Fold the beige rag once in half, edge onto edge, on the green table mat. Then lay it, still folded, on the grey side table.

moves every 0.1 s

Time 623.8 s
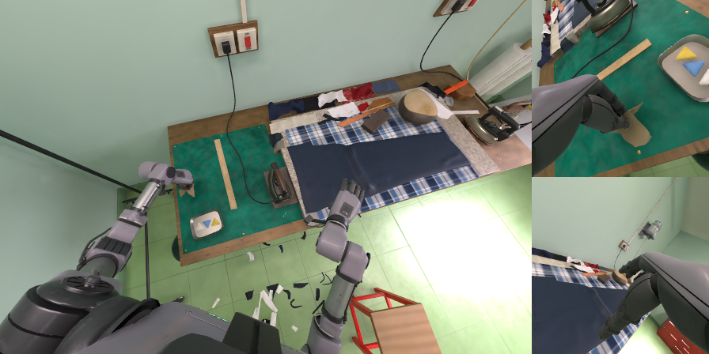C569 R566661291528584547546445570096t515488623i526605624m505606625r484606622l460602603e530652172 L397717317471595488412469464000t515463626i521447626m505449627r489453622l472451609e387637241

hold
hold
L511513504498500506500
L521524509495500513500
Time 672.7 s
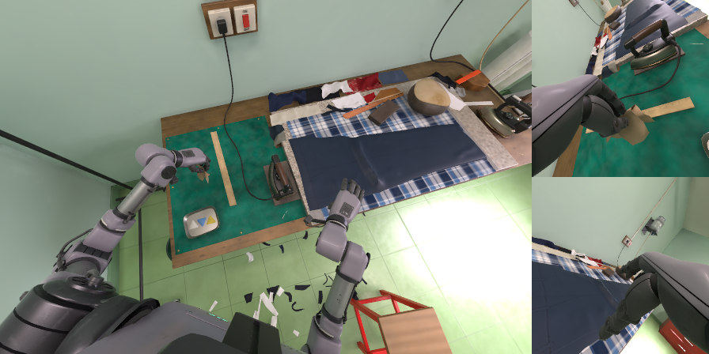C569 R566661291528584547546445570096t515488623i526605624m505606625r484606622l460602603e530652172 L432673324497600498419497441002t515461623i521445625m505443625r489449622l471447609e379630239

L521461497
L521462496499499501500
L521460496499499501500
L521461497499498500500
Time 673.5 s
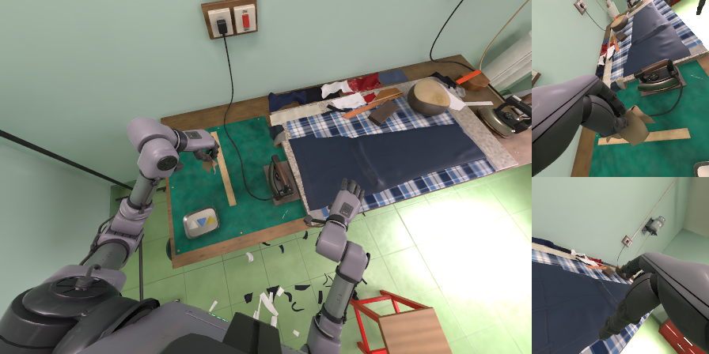C569 R566661291528584547546445570096t515488623i526605624m505606625r484606622l460602603e530652172 L449641321496600497422495438002t515461623i521445625m505443625r489449622l471447609e394637252

L499500499500500500500
hold
hold
hold
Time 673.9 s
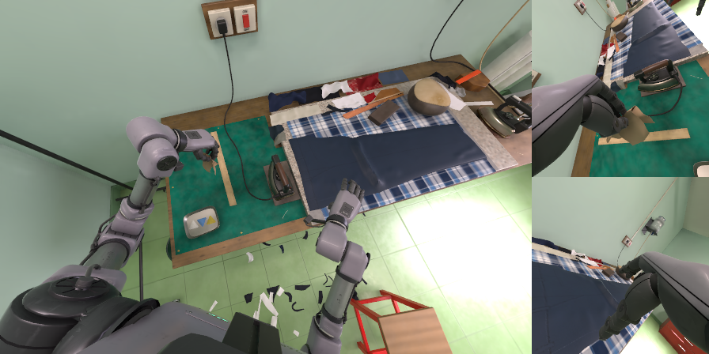C569 R566661291528584547546445570096t515488623i526605624m505606625r484606622l460602603e530652172 L449641320496600497422495438002t515461623i521445625m505443625r489449622l471447609e394637252

hold
B501499500
B503496499
B506492498
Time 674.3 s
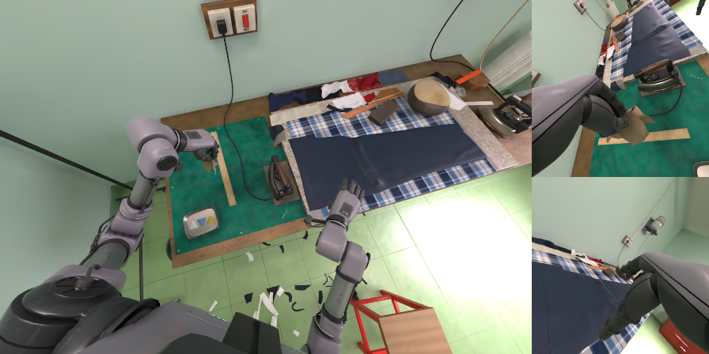C569 R566661291528584547546445570096t515488623i526605624m505606625r484606622l460602603e530652172 L449641320496600497422495438002t515461623i521445625m505443625r489449622l471447609e394637252

B509487497
B512483495
B515479494
B518475494
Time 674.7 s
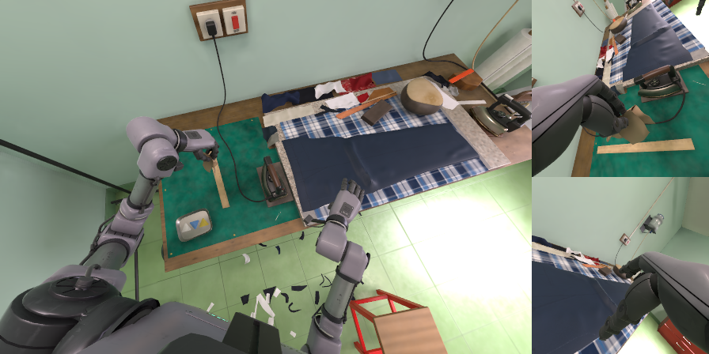C569 R566661291528584547546445570096t515488623i526605624m505606625r484606622l460602603e530652172 L449641320496600497422495438002t515461623i521445625m505443625r489449622l471447609e394637252

B520471493
B523468491
B525465490
B528461490
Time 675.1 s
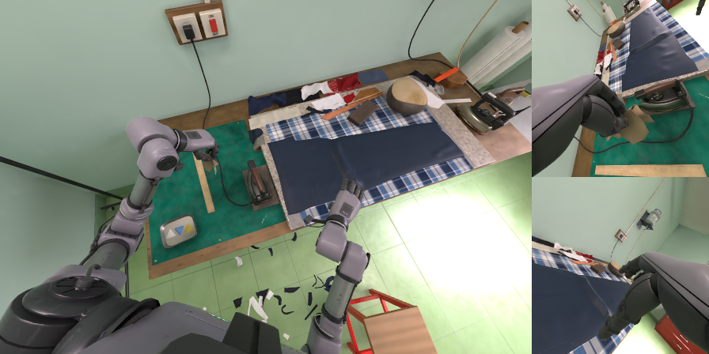C569 R566661291528584547546445570096t515488623i526605624m505606625r484606622l460602603e532652172 L449641320496600497422495438002t515461623i521445625m505443625r489449622l471447609e396637254

B530457489
B532455488
B534453488
B536450487
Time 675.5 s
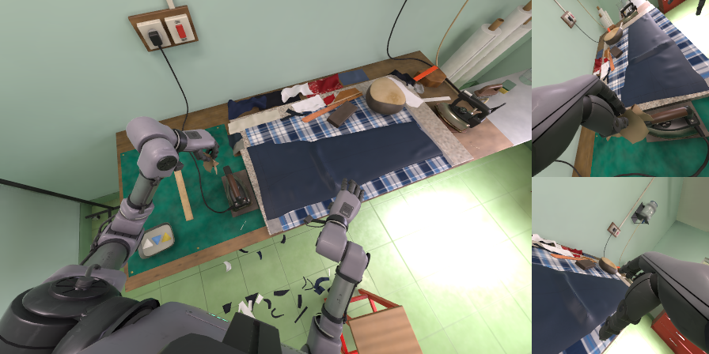C569 R566661291528584547546445570096t515488623i526605624m505606625r484606622l460602603e530652172 L449641320496600497422495438002t515461623i521445625m505443625r489449622l471447609e394637252

B537448486
B538445485
B538445485
B540444485
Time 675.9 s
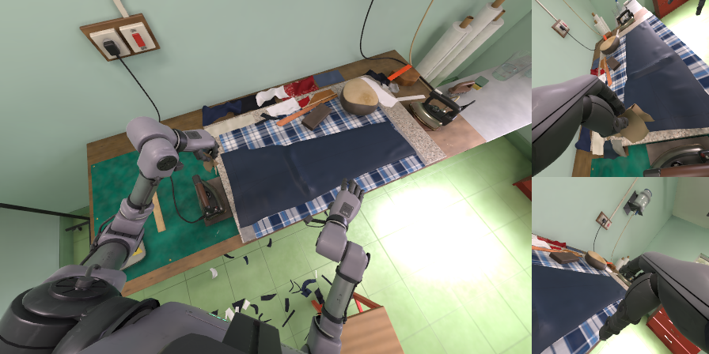C569 R566661291528584547546445570096t515488623i526605624m505606625r484606622l460602603e534652172 L449641320496600497422495438002t515461623i521445625m505443625r489449622l471447609e398637254

B541443485
B542440485
B542440485
B542441484
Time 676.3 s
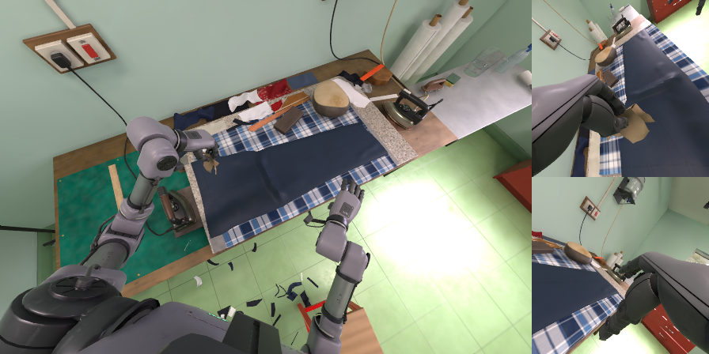C569 R566661291528584547546445570096t515488623i526605624m505606625r484606622l460602603e534652173 L449641320496600497422495438002t515461623i521445625m505443625r489449622l471447609e398637254

B541441484
B541441484
B541442485
B542441485
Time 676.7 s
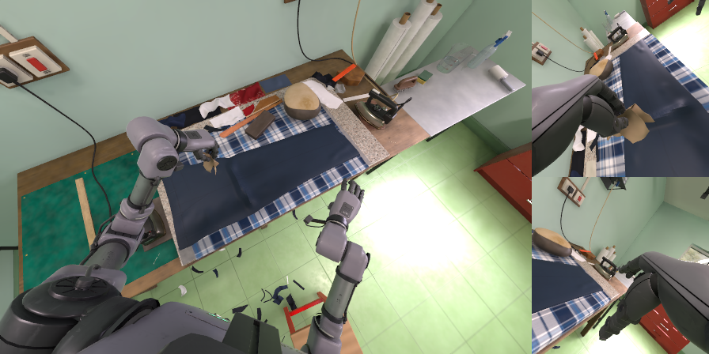C569 R566661291528584547546445570096t515488623i526605624m505606625r484606622l460602603e530652172 L449641320496600497422495438002t515461623i521445625m505443625r489449622l471447609e394637253

B540443485
B539444485
B538446485
B537448486
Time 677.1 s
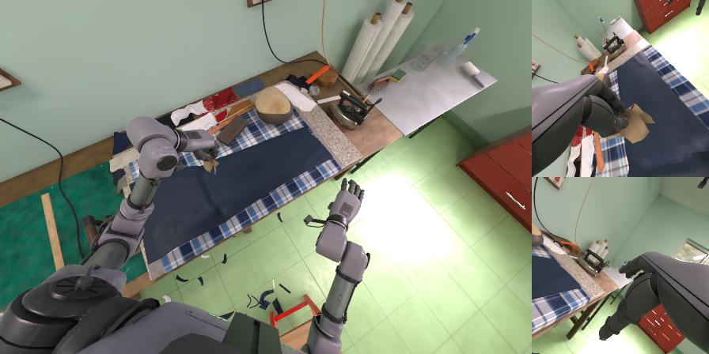C569 R566661291528584547546445570096t515488623i526605624m505606625r484606622l460602603e530652172 L449641320496600497422495438002t515461623i521445625m505443625r489449622l471447609e394637252

B535451487
B533454488
B532456488
B529459489
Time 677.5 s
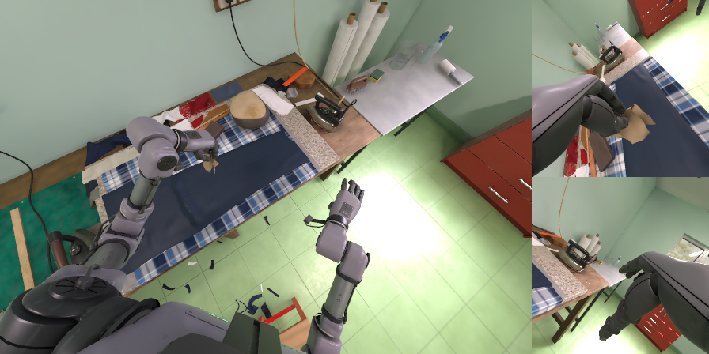C569 R566661291528584547546445570096t515488623i526605624m505606625r484606622l460602603e530652172 L449641320496600497422495438002t515461623i521445625m505443625r489449622l471447609e394637252

B527461490
B524466491
B522470492
B520473493
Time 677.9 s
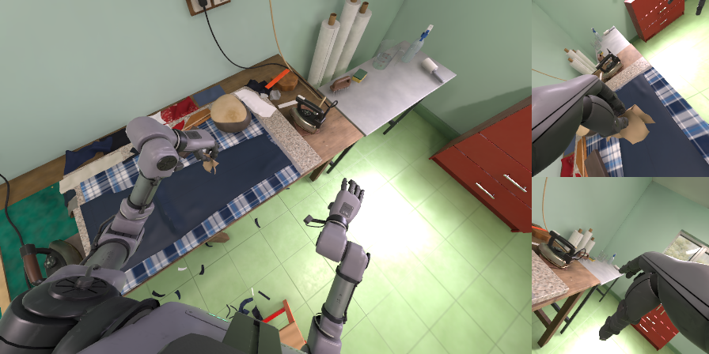C569 R566661291528584547546445570096t515488623i526605624m505606625r484606622l460602603e530652172 L449641320496600497422495438002t515461623i521445625m505443625r489449622l471447609e394637252

B517476494
B514480495
B511485496
B509488497
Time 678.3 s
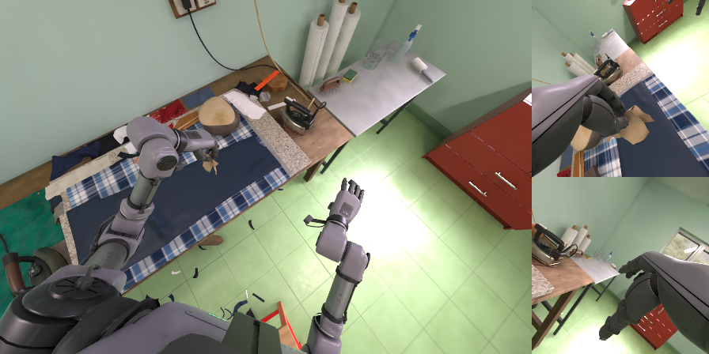C569 R566661291528584547546445570096t515488623i526605624m505606625r484606622l460602603e531652172 L449641320496600497422495438002t515461623i521445625m505443625r489449622l471447609e395637253

B505493498
B502497499
B502499499
B506498499
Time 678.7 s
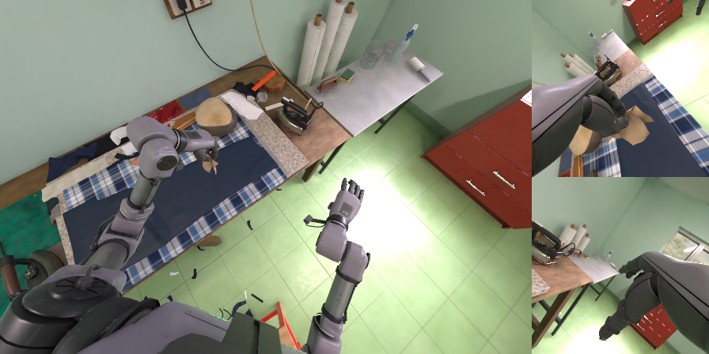C569 R566661291528584547546445570096t515488623i526605624m505606625r484606622l460602603e530652172 L449641320496600497422495438002t515461623i521445625m505443625r489449622l471447609e394637253

B511495498
B515493496
B520491495
B525489494
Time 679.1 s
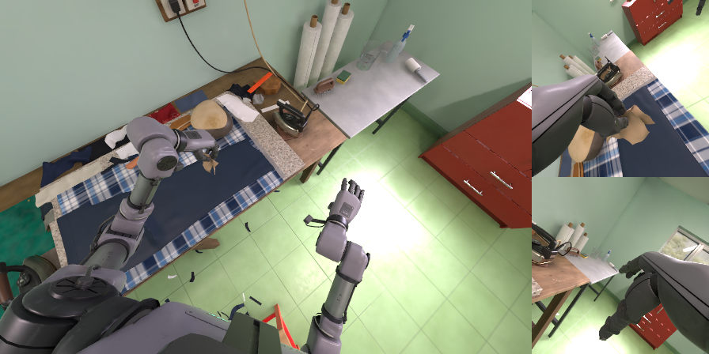C569 R566661291528584547546445570096t515488623i526605624m505606625r484606622l460602603e530652172 L449641320496600497422495438002t515461623i521445625m505443625r489449622l471447609e394637252

B530487493
B533486492
B537484491
B541482491
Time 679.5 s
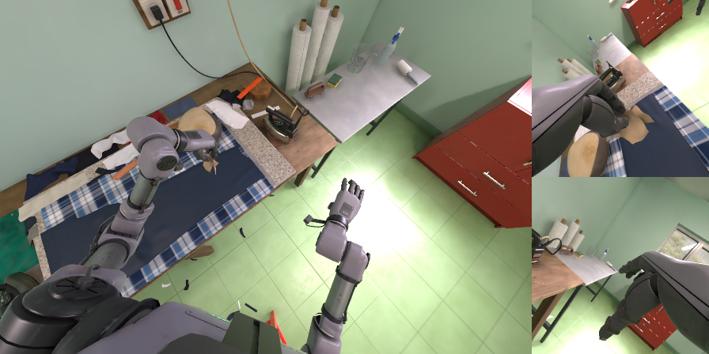C569 R566661291528584547546445570096t515488623i526605624m505606625r484606622l460602603e530652172 L449641320496600497422495438002t515461623i521445625m505443625r489449622l471447609e394637252

B545480490
B548479488
B551478487
B554476487
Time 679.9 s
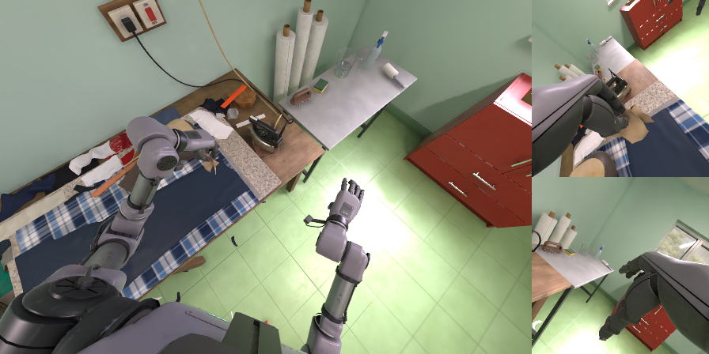C569 R566661291528584547546445570096t515488623i526605624m505606625r484606622l460602603e530652172 L449641320496600497422495438002t515461623i521445625m505443625r489449622l471447609e394637252

B558475487
B560474486
B561473486
B563472485
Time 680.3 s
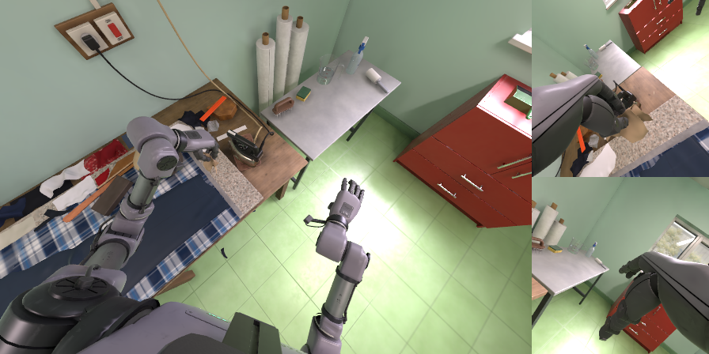C569 R566661291528584547546445570096t515488623i526605624m505606625r484606622l460602603e530652172 L449641320496600497422495438002t515461623i521445625m505443625r489449622l471447609e394637252

B565471484
B567470484
B567470484
B567471484
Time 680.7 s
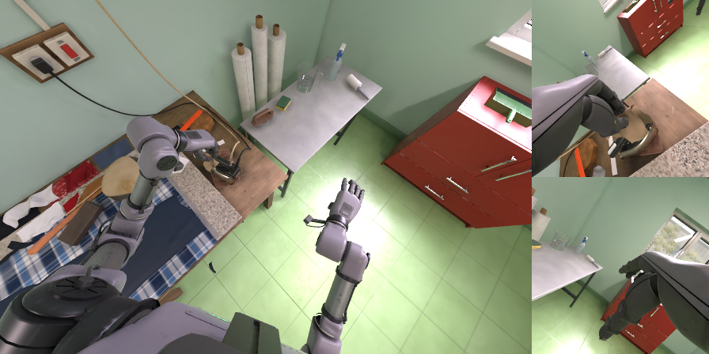C569 R566661291528584547546445570096t515488623i526605624m505606625r484606622l460602603e533652174 L449641320496600497422495438002t515461623i521445625m505443625r489449622l471447609e397637256

B566471484
L500500500 B566471485
B567470484
B565471484
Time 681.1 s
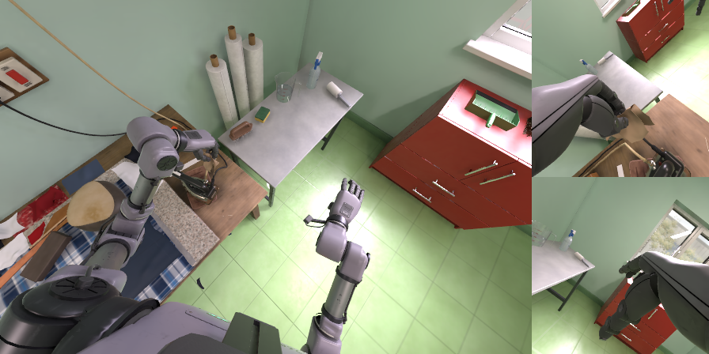C569 R566661291528584547546445570096t515488623i526605624m505606625r484606622l460602603e530652172 L449641321496600497422495438002t515461623i521445625m505443625r489449622l471447609e394637252

B565471485
B563472485
B561473485
B558475486
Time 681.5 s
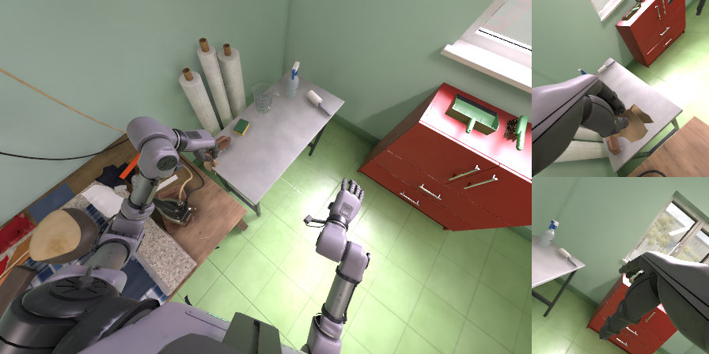C569 R566660292528584547546445570096t515488623i526605624m505606625r484606622l460602603e530652171 L449641321496600497422495438002t515461623i521445625m505443625r489449622l471447609e394637252

B557475487
B554476488
B550478488
B548479488
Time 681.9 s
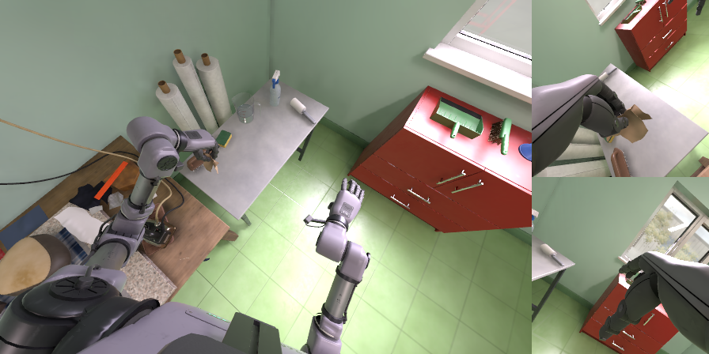C569 R566661291528584547546445570096t515488623i526605624m505606625r484606622l460602603e532652174 L449641320496600497422495438002t515461623i521445625m505443625r489449622l471447609e396637255

B543481490
B540483491
B537484491
B532486492
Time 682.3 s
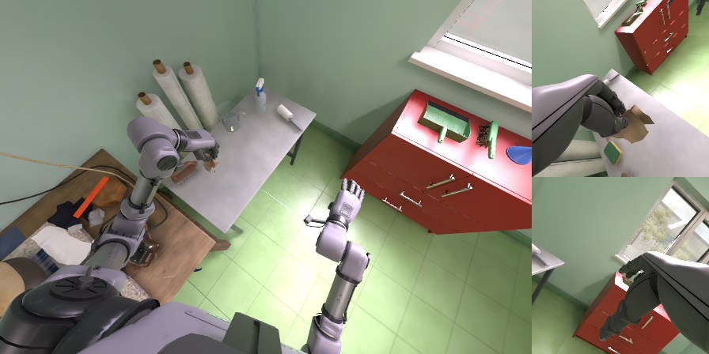C569 R566661291528584547546445570096t515488623i526605624m505606625r484606622l460602603e532652173 L449641320496600497422495438002t515461623i521445625m505443625r489449622l471447609e396637254

B527488494
B523491495
B519492495
B514494496
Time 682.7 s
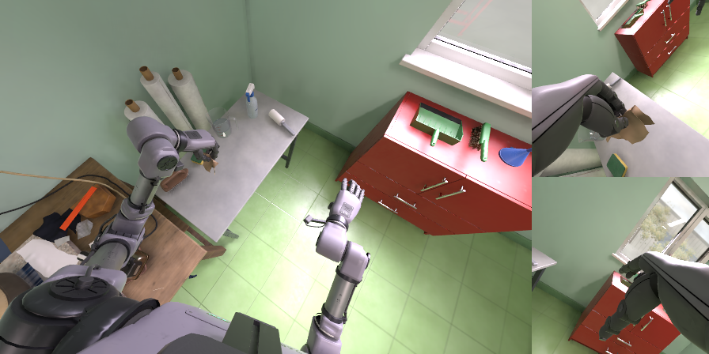C569 R566661291528584547546445570096t515488623i526605624m505606625r484606622l460602603e530652172 L449641321496600497422495438002t515461623i521445625m505443625r489449622l471447609e394637252

B509496498
B505498499
hold
hold
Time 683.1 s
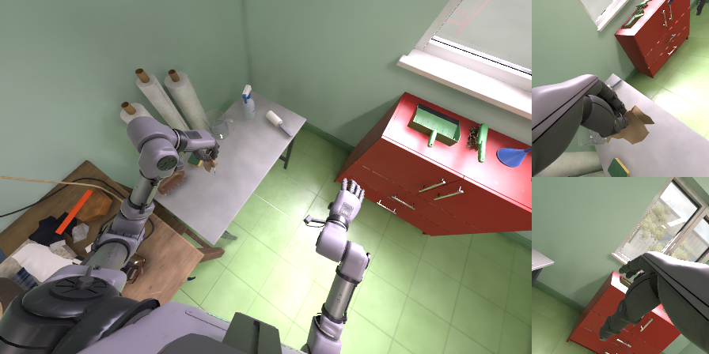C569 R566661291528584547546445570096t515488623i526605624m505606625r484606622l460602603e530652172 L449641321496600497422495438002t515461623i521445625m505443625r489449622l471447609e394637252

hold
hold
hold
hold
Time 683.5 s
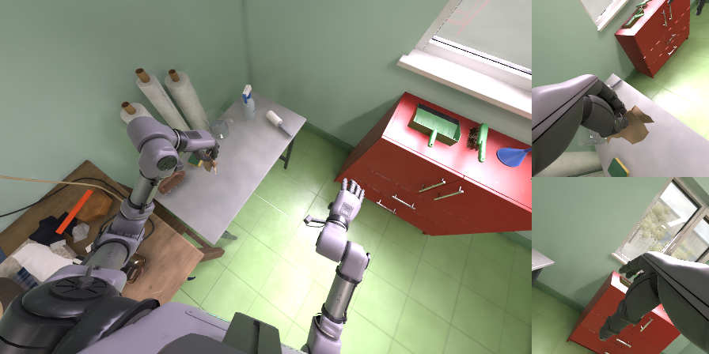C569 R566661291528584547546445570096t515488623i526605624m505606625r484606622l460602603e530652172 L449641320496600497422495438002t515461623i521445625m505443625r489449622l471447609e394637252

hold
hold
hold
hold
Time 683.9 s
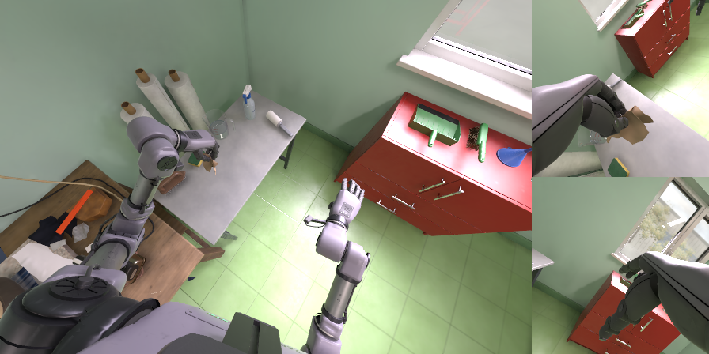C569 R566661291528584547546445570096t515488623i526605624m505606625r484606622l460602603e530652172 L449641320496600497422495438002t515461623i521445625m505443625r489449622l471447609e394637252

hold
hold
L492518493498498502500
L484536485497496503500
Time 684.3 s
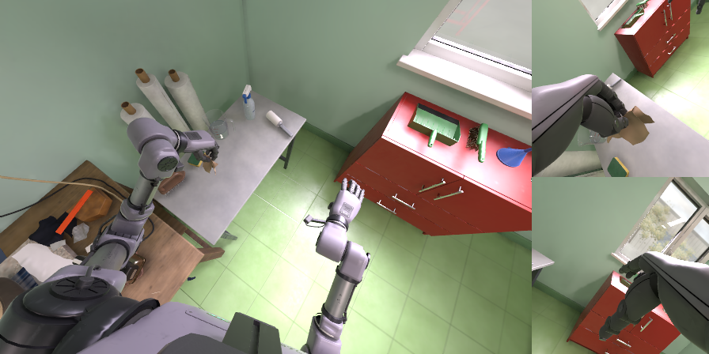C569 R566661291528584547546445570096t515488623i526605624m505606625r484606622l460602603e530652172 L449642320496600497422494438002t515461623i521445625m505443625r489449622l471447609e393637250

L481543481496495504500
L481541482496496504500
L483540484496496504500
L482541483496495504500
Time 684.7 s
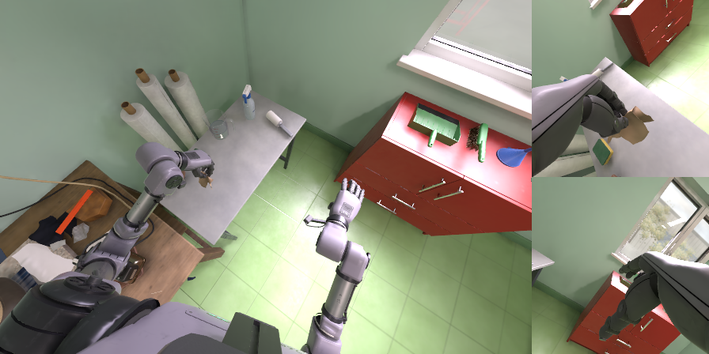C569 R566661291528584547546445570096t515488623i526605624m505606625r484606622l460602603e530652172 L439663311489599489428484433002t515461623i521445625m505443625r489449622l471447609e387637236

L482541482496495504500
L482540483496496504500
L482541483497496504500
L482541483497496505500
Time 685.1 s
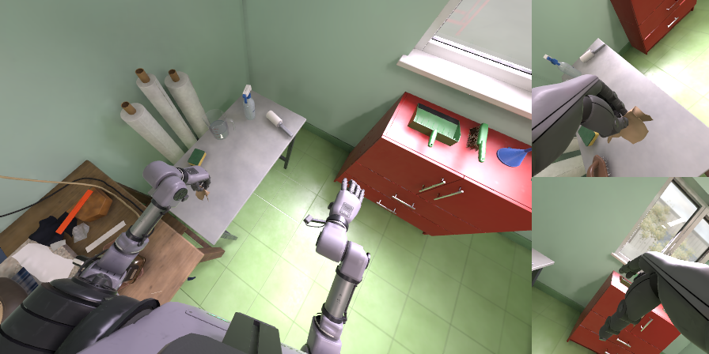C569 R566661291528584547546445570096t515488623i526605624m505606625r484606622l460602603e530652172 L432679304485597483433477429002t515461623i521445625m505443625r489449622l471447609e386638224

L481542482496495505500
L483538484496496504500
L489523490498498502500
L496508497
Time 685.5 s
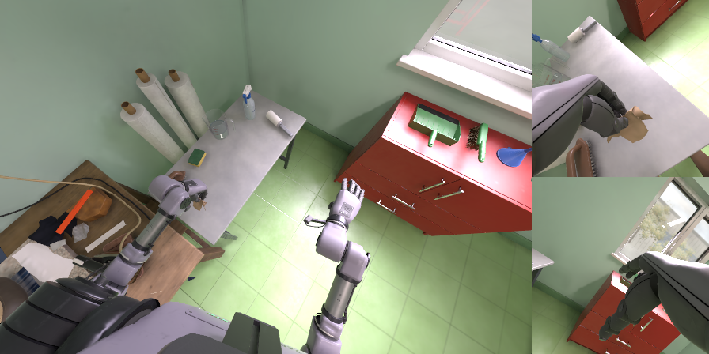C569 R566661291528584547546445570096t515488623i526605624m505606625r484606622l460602603e530652172 L424696297481595476439469427002t515461623i521445625m505443625r489449622l471447609e388639216

hold
hold
L501499500
hold
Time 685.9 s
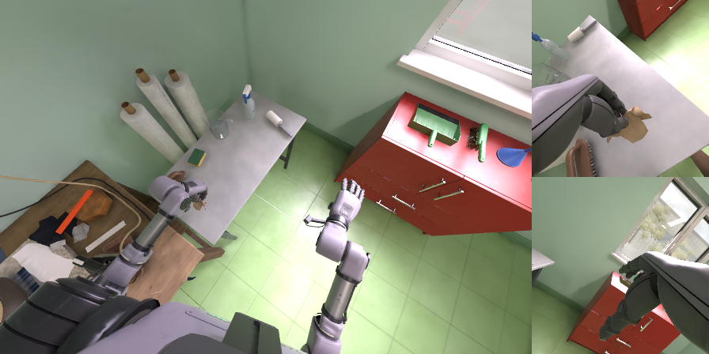C569 R566661291528584547546445570096t515488623i526605624m505606625r484606622l460602603e530652172 L424696297481595476439469427002t515461623i521445625m505443625r489449622l471447609e389640216

hold
hold
hold
hold
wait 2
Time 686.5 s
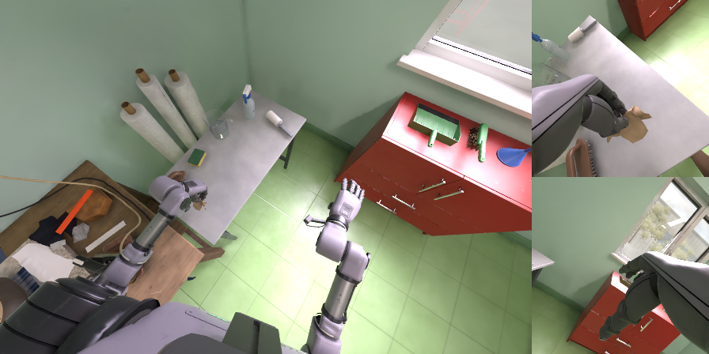C569 R566661291528584547546445570096t515488623i526605624m505606625r484606622l460602603e530652172 L424696297481595476439469427002t515461623i521445625m505443625r489449622l471447609e389640216

L500513501494499505500
L501526503488499510500
L505528504487500511500
L503526503487501511500
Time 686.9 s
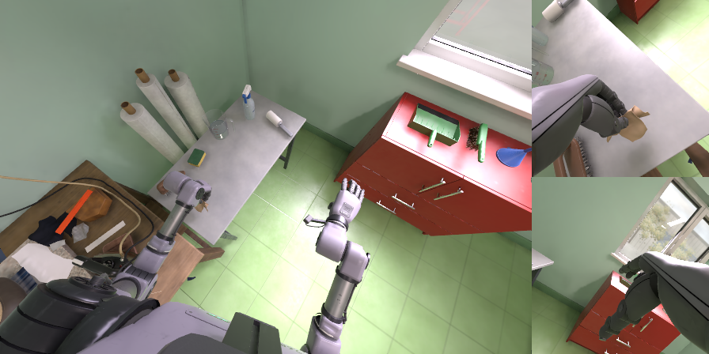C569 R566661291528584547546445570096t515488623i526605624m505606625r484606622l460602603e530652172 L424706297469587461445450433002t515461623i521445625m505443625r489449622l471447609e404648221

L502524502489501510500
L504522503491500508500
L507520508491500507500
L511518513492500507500
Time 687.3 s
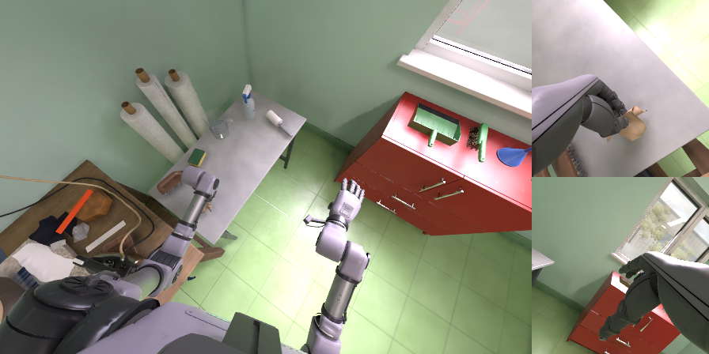C569 R566661291528584547546445570096t515488623i526605624m505606625r484606622l460602603e530652172 L426715299459576449452435442002t515461623i521445625m505443625r489449622l471447609e420652231

L516516519494501506500
L518514520496501504500
L516513520
L514512518
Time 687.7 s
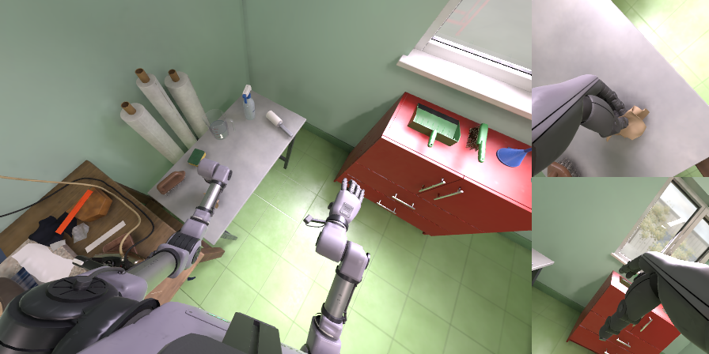C569 R566661291528584547546445570096t515488623i526605624m505606625r484606622l460602603e530652172 L433721308455571445455429446002t515461623i521445625m505443625r489449622l471447609e433651244

L513512516500500500500
L513511516
L514510516
L512508515
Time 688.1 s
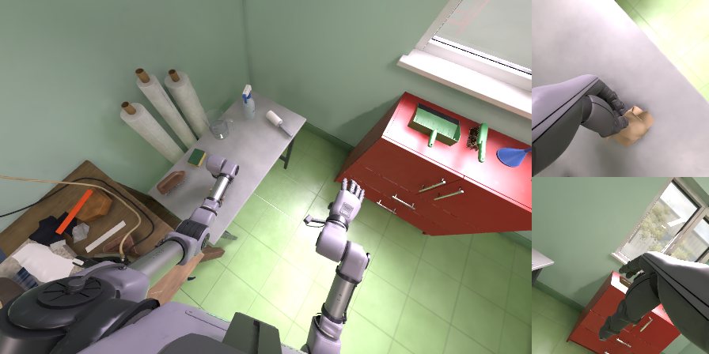C569 R566661291528584547546445570096t515488623i526605624m505606625r484606622l460602603e530652172 L439726315455570445455429446002t515461623i521445625m505443625r489449622l471447609e440648254

L507505509
hold
L500501499
hold
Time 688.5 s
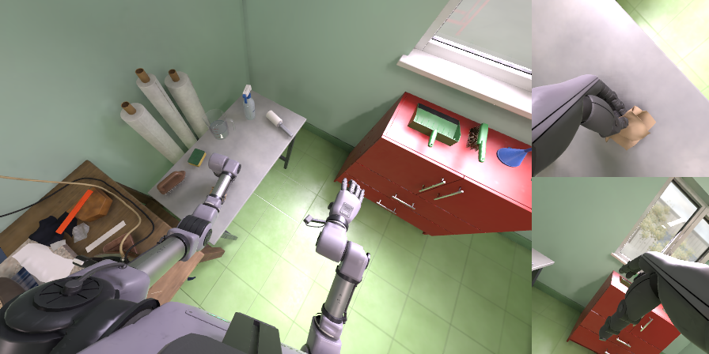C569 R566661291528584547546445570096t515488623i526605624m505606625r484606622l460602603e530652172 L440727316455571445455429446001t515461623i521445625m505444624r489449622l471447609e442646257

hold
L501500500t500501500i500501500m500498501r500498500l500499500
L501499500t500508501i501492501m500491501r499491501l498492501
L501498501t500519501i502481501m500486501r498481501l496481501
L502497503t500523501i502477500m500482501r498479500l495478500
